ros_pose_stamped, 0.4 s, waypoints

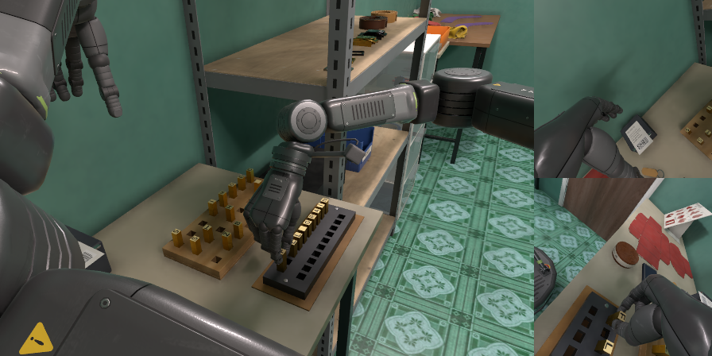R 470 -16 839, 1 0 -100, -21 98 0, 2, tips 16 35 124, 16 58 125, 6 45 62, -10 43 56, -22 42 51. L 620 161 1133, 0 0 -100, -100 0 0, 96, tips 15 12 123, 21 -106 124, 4 -106 125, -13 -107 122, -28 -104 102. Base. Camera 139 345 1283, 60 -61 -51, -73 -68 -5
right_pose: {position: {x: 0.4698, y: -0.0161, z: 0.8393}, orientation: {x: -0.108, y: 0.994, z: -0.002, w: 0.003}}
right_gripper: {position: 0.0018}
right_thumb: {thumb_x: 0.0157, thumb_y: 0.0348, thumb_z: 0.1243}
right_index: {index_x: 0.0161, index_y: 0.0578, index_z: 0.1253}
right_middle: {middle_x: 0.0065, middle_y: 0.0452, middle_z: 0.0625}
right_ring: {ring_x: -0.0102, ring_y: 0.0431, ring_z: 0.0559}
right_little: {little_x: -0.0220, little_y: 0.0419, little_z: 0.0510}
left_pose: {position: {x: 0.6202, y: 0.1614, z: 1.1328}, orientation: {x: 0.707, y: -0.707, z: -0.001, w: 0.001}}
left_gripper: {position: 0.0960}
left_thumb: {thumb_x: 0.0151, thumb_y: 0.0120, thumb_z: 0.1231}
left_index: {index_x: 0.0211, index_y: -0.1057, index_z: 0.1242}
left_middle: {middle_x: 0.0040, middle_y: -0.1062, middle_z: 0.1253}
left_ring: {ring_x: -0.0125, ring_y: -0.1069, ring_z: 0.1215}
left_little: {little_x: -0.0281, little_y: -0.1044, little_z: 0.1022}
base: {forward: 0.0000, left: 0.0000, turn_left: 0.000}

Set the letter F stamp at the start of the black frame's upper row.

right_pose: {position: {x: 0.4708, y: -0.0163, z: 0.8278}, orientation: {x: -0.108, y: 0.994, z: -0.002, w: 0.004}}
right_gripper: {position: 0.0000}
right_thumb: {thumb_x: 0.0167, thumb_y: 0.0428, thumb_z: 0.1213}
right_index: {index_x: 0.0171, index_y: 0.0498, index_z: 0.1223}
right_middle: {middle_x: 0.0064, middle_y: 0.0452, middle_z: 0.0632}
right_ring: {ring_x: -0.0106, ring_y: 0.0425, ring_z: 0.0564}
right_little: {little_x: -0.0214, little_y: 0.0415, little_z: 0.0511}
left_pose: {position: {x: 0.6203, y: 0.1614, z: 1.1327}, orientation: {x: 0.707, y: -0.707, z: -0.002, w: 0.000}}
